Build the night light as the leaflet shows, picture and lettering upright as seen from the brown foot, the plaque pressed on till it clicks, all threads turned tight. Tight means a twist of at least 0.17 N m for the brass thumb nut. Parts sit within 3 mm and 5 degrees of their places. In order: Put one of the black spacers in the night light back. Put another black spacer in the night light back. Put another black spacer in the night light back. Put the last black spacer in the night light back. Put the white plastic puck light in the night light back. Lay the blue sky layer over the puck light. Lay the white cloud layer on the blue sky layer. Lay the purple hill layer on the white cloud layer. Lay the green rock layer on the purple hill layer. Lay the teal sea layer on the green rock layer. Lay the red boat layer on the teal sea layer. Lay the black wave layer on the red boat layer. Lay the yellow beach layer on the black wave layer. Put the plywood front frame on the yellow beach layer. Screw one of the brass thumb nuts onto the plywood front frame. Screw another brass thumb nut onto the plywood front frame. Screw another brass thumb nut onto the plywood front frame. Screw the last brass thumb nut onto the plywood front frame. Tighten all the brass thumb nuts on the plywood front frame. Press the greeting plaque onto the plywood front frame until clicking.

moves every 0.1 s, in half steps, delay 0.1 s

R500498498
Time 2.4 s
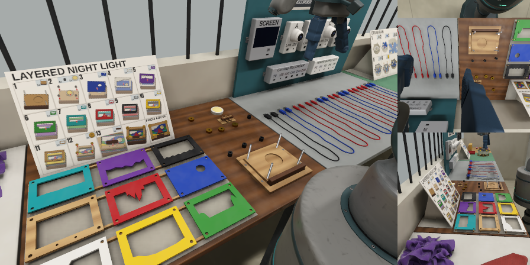C536 R583547414500600501403500478090e586438329

E500510
E499535
E498569
E498601
E497620
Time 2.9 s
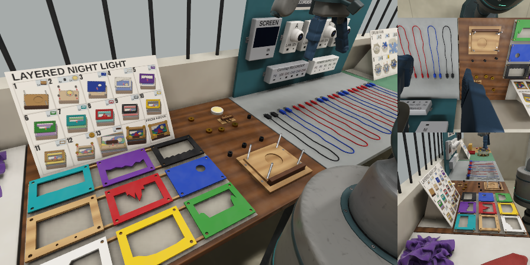C536 R584547414500600501403500478090e586438329

E497622
E497606
E498574
hold
hold
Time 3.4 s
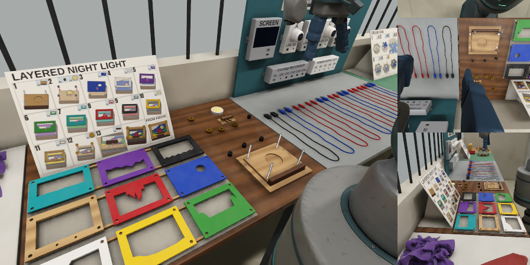C536 R584547414500600501403500478090e586438329

hold
hold
hold
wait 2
B496498500
B487494500
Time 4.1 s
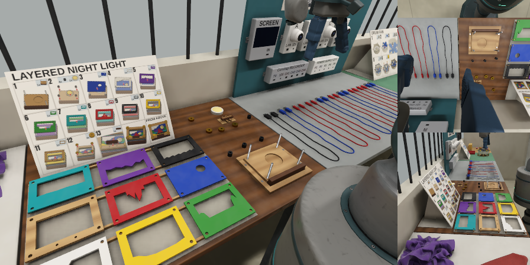C536 R584547414500600501403500478090e586438329

R501496494 B479490500
B479490500
hold
hold
hold
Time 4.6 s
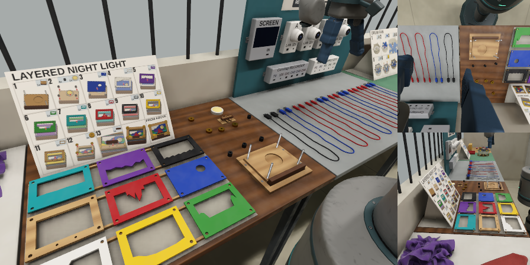C536 R589546406499600501403500478090e592438322

hold
hold
hold
hold
hold
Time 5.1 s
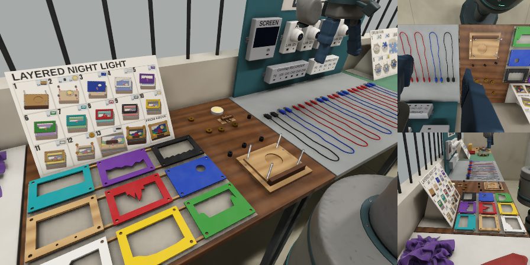C536 R589547407500600501403500478090e591438322

R478504497500496502460
R454510495499492504460
R423520496499486504460
R403526498498482506500
R390530497498480508460
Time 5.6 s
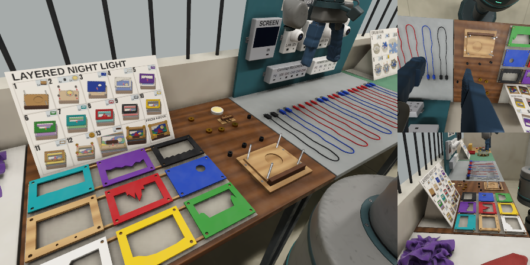C536 R577550407498600500405498470061e589439324

R389530497497480508477
R390528497497478507500
R398526496496480509500
R420520496497484507500
R447512498499490506500
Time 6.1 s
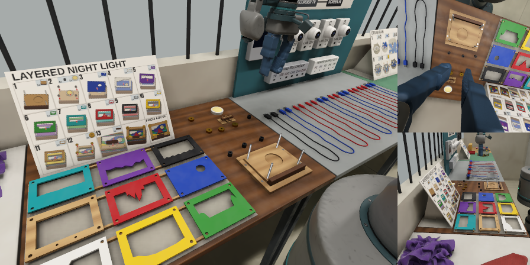C536 R549558407493600495412492454027e580442333

R473504499500494504500
R489502499
R497500498
hold
hold
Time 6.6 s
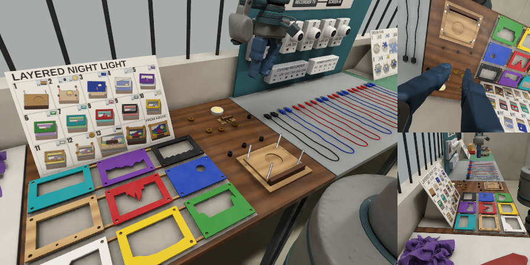C536 R543560407491599495414490450027e577444336

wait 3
R502496497
hold
R502496497
hold
hold
R501500498
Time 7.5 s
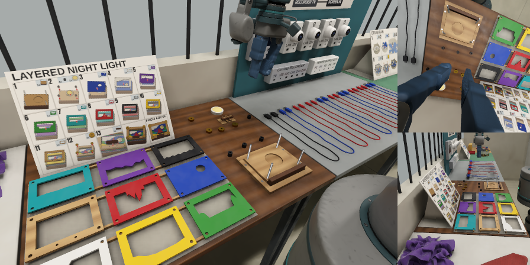C536 R543560407491599495414489450027e577444335

R501508498e500512504
R501520498e501524503
R502530497e499536502
R501538498e500542504
R501548498e498546508
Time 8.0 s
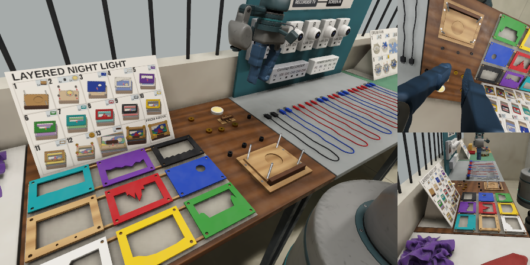C536 R543565407491599495414489450027e577448335

R501552498e498546508
R501546498e499544506
R501536498e499542502
R501536498e500542500
R502540497e499544502
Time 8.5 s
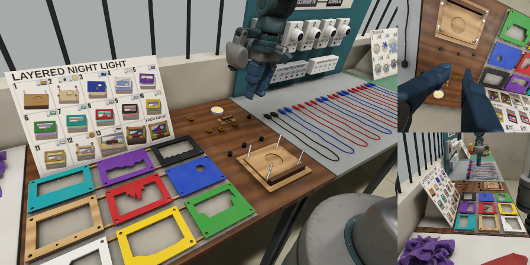C536 R543577407491599495414489451027e577459336

R502542497e500544504
R501538498e501542503
R501538498e500544504
R501540498e500544504
R501538498e499544502
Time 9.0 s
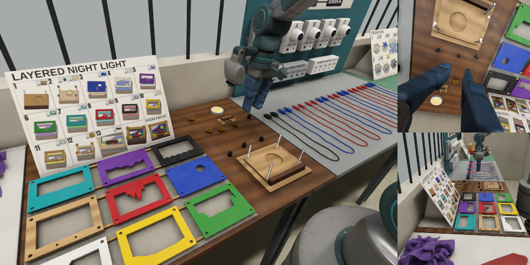C536 R543588407491599495414489451027e577470336

R501540498e499544502
R501540498e499544502
R501540498e500544504
R501538498e501544503
R501540498e501544503
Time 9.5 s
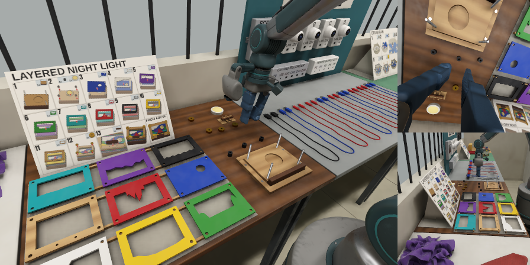C536 R543600407491599495414489450027e577482336

R501540498e499544502
R501534498e500542500
R501522498e502536497
R501510498e501522498
hold
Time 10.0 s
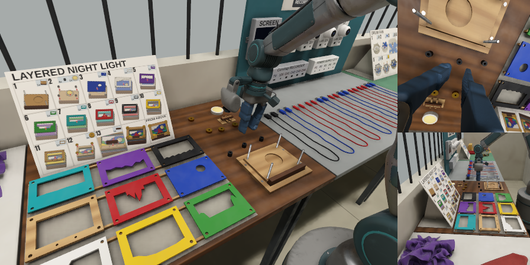C536 R543609407491599495414489450027e577492335

hold
hold
hold
hold
R503510499
R503518499
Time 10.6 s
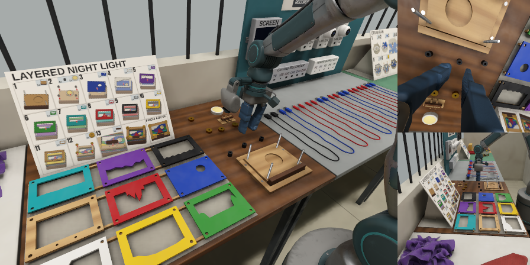C536 R543609407491599495414490450027e577493335

R503520499
R501516498
R501510498
R501506498
hold
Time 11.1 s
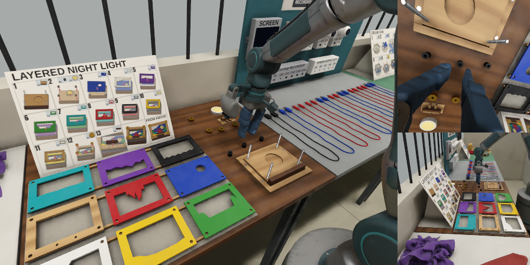C536 R544614407491599495414489451027e577494337

hold
hold
R499518497
R498538499
R498548499
R501542498
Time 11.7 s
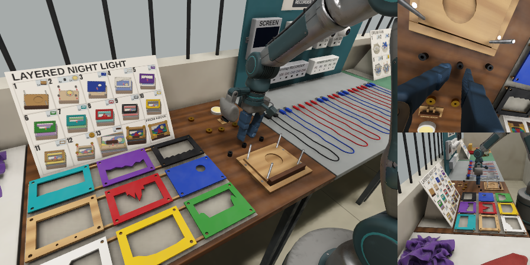C536 R543618407491599495414489450027e576496340

R504530498
R504518500
R503508499
hold
hold
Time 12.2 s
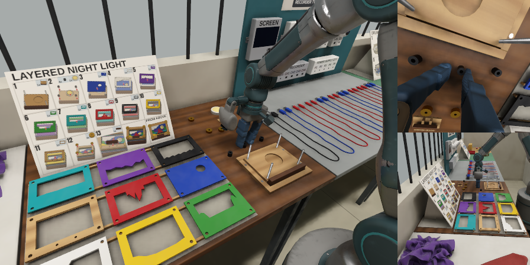C536 R544625407491599495414489450027e574498343

R503508499500500500472
hold
hold
hold
hold
hold
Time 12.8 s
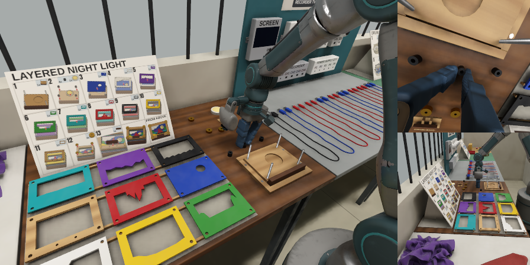C536 R544625407490599495414489450015e575498343

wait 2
R503486499
R503462499
R500432496
R502414492
R507414481
R509426464
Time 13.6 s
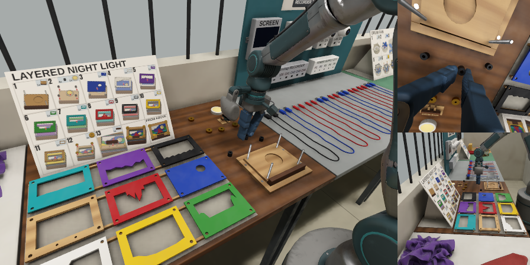C536 R544613406490599495414489450015e577494336

R516438436499502497500
R523448412
R527454396501500498500
R527458391
R527460391499500497500
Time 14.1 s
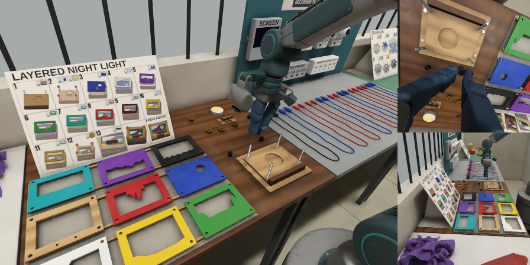C536 R548597389491600497413491451015e585486314

R527466400
R520484424
R513504452
R506530478
R502546492
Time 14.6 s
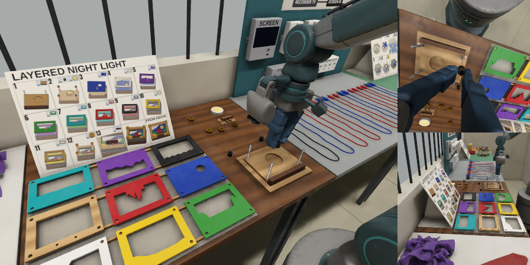C536 R554592367493600497413492451015e594484293

R499536497
R501514498
R502502497
hold
hold
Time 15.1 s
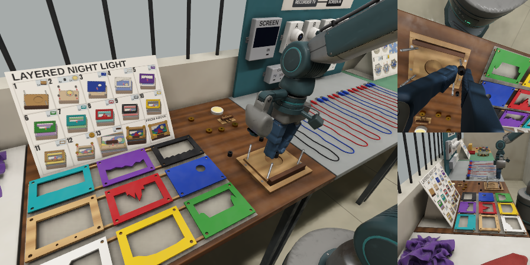C536 R554599366493600496413492451015e592484296

hold
R499510497
R499524497
R499526497
R498520499
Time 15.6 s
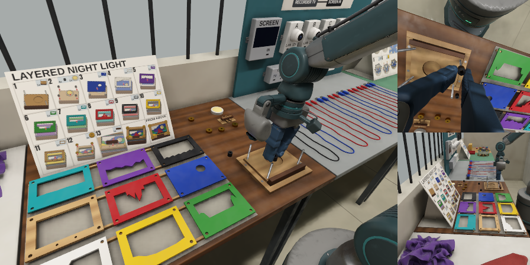C536 R554603366493600496413492451015e592484297

R499516497
R499514497
hold
R501500498
hold
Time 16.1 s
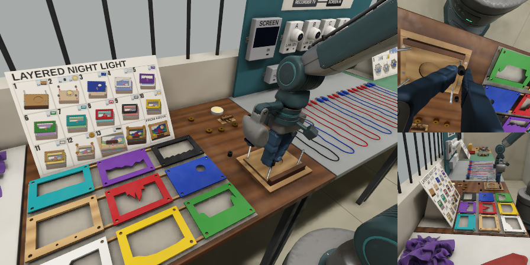C536 R553606366493600496413492451015e590484300

hold
R501518498
R501538498
R501550498
R501550498
R501542498
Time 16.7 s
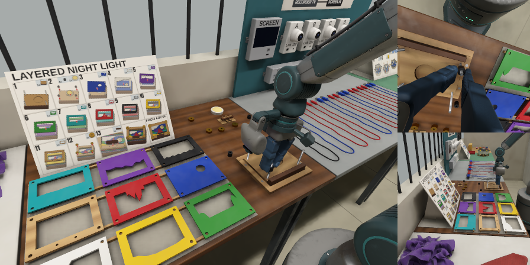C536 R554612366493600496413492451015e588485305

R501530498
R501512498
hold
hold
R501498498500500500510
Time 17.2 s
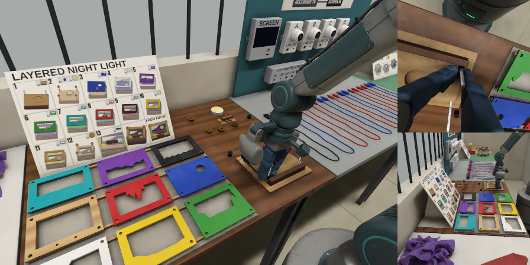C536 R554620366493600496413492451015e585485311

hold
hold
hold
hold
hold
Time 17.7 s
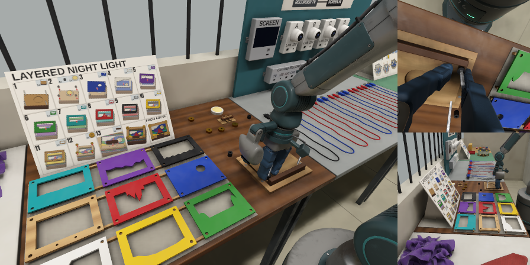C536 R554620366493600496413492451025e585485311

hold
R499496497
R499494497
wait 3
R501478498
R501454498
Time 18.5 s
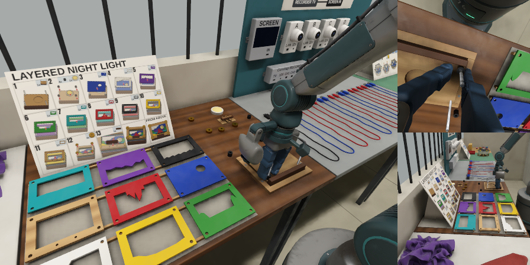C536 R553620366493600496413492451025e585485310

R501428498
R497416501500500500503
R489422512
R478440527
R456470553
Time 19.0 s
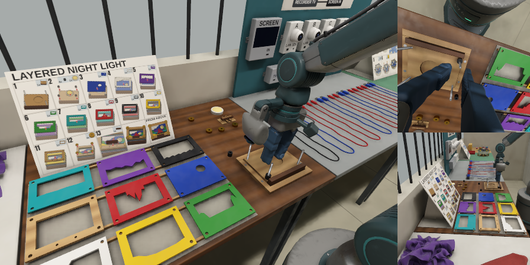C536 R552603366492600497413492451028e591484299

R436494576499500502500
R424506590
R426508589498500503500
R438512573
R453518554
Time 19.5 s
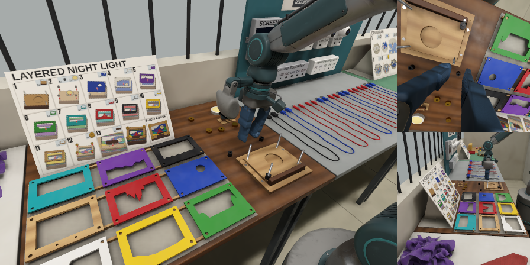C536 R536600386492600495413490451028e581487317

R472526533
R487536515
R495546504
R500552500
R503536499
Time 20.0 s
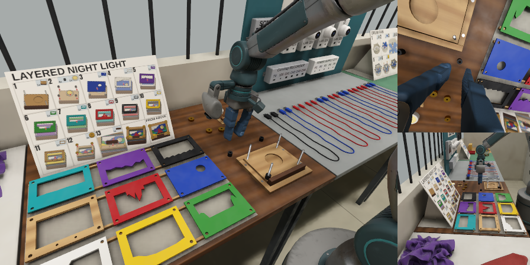C536 R529609394491599495413490451028e574491329

R503516499
hold
hold
hold
R499516497
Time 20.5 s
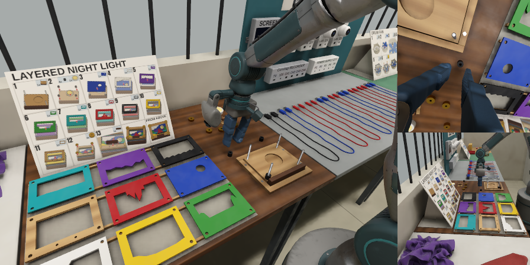C536 R529614394491599495413490451028e572493331

R499534497
R501544498
R503540499
R503530499
R503520499
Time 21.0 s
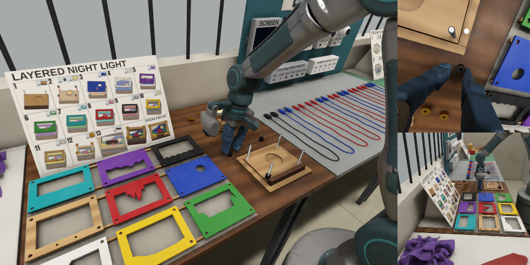C536 R529623394491599495413490451028e570495335

R503508499
hold
hold
R503500499500500500472
hold
hold
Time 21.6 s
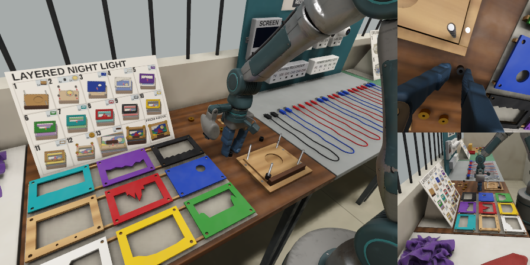C536 R529625394491599495413490451027e569496337

hold
hold
hold
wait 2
R501476498
R501450498
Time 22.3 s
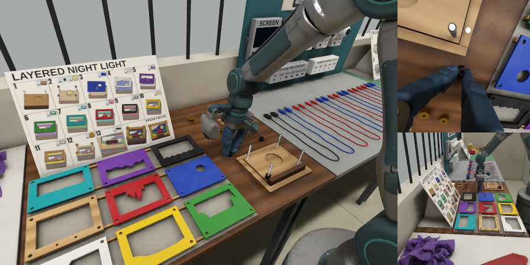C536 R529625395491599495413490451014e569496337

R504422498
R508410498
R525414493
R546428487
R578446480
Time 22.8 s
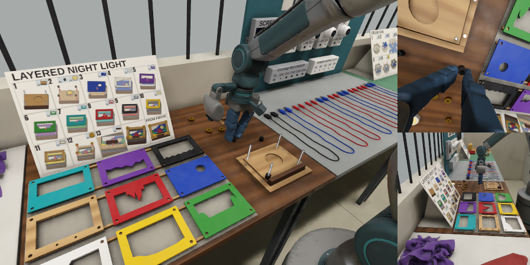C536 R531607394491599495413490451014e575490327

R606460475501500498500
R621468470
R623470469
R625472470500500496500
R621474472
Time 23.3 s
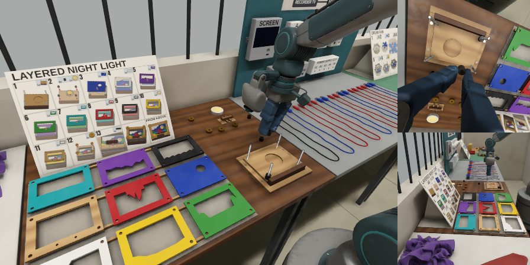C536 R558596388490599496413490451014e588485311

R604480474
R584492478
R551520487
R522542494
R505538498
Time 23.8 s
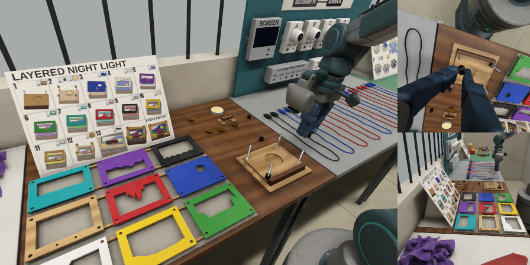C536 R582594382491600497413491451014e592484301

R501516498501500498500
R500502496
R499500497
hold
hold
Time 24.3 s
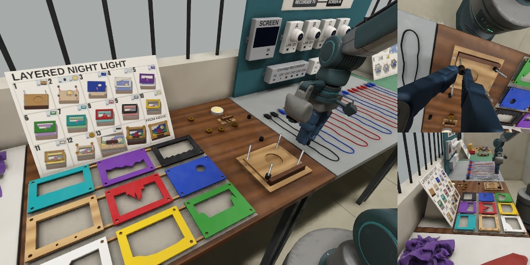C536 R583599382493600496413492451014e592484304

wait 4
R499498497
hold
hold
hold
R500508500
R500518500
R500522500
R498520499
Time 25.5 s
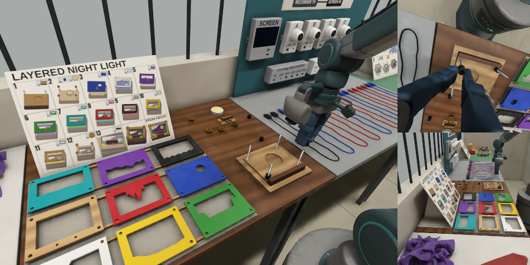C536 R582601382493600496413492451014e592485306

R498516499
R499512497
R501510498
R501508498
hold
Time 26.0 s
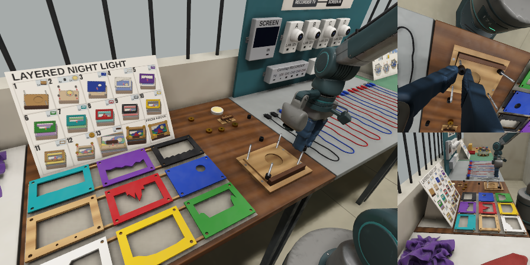C536 R582606382493600496413492451014e591485309

hold
hold
R501518498
R501538498
R498552499
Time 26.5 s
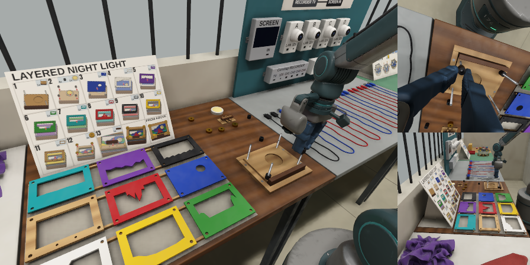C536 R582609382493600496413492451014e591485310

R499550497
R499542497
R501528498
R501512498
R501502498
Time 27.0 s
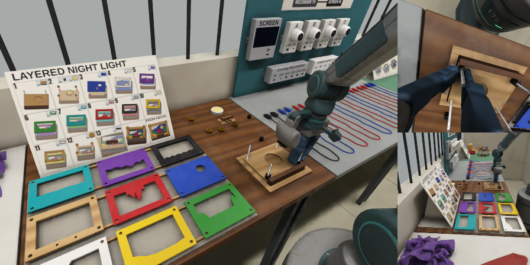C536 R582620382493600496413492451014e591487319

hold
hold
R499498497500500500510
hold
hold
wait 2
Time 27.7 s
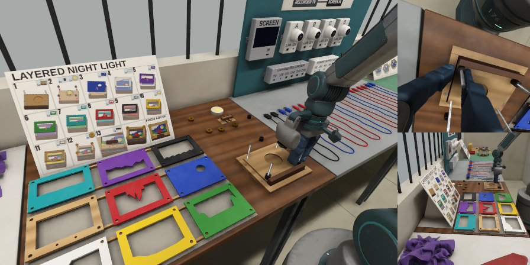C536 R582620382493600496413492451024e591487320

hold
hold
R498496499
R498494499
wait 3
R499478497
